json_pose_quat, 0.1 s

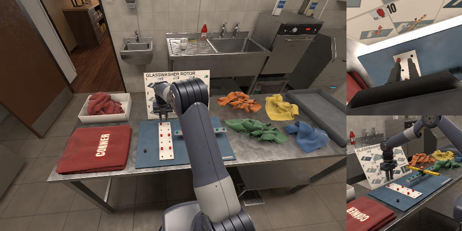R 631 146 71, 0 0 -100, 0 -100 0, 22. Base. Head -6 45. Camera 23 146 705, 70 -7 -71, -10 -100 0
{"arm": {"position": [0.631, 0.146, 0.071], "rotation": [0.000, -1.000, 0.001, -0.002], "gripper": 0.022}, "base": [0.000, 0.000, 0.000], "head": [-0.096, 0.785]}

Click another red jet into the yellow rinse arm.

{"arm": {"position": [0.629, 0.161, 0.060], "rotation": [0.002, -1.000, 0.001, -0.002]}}
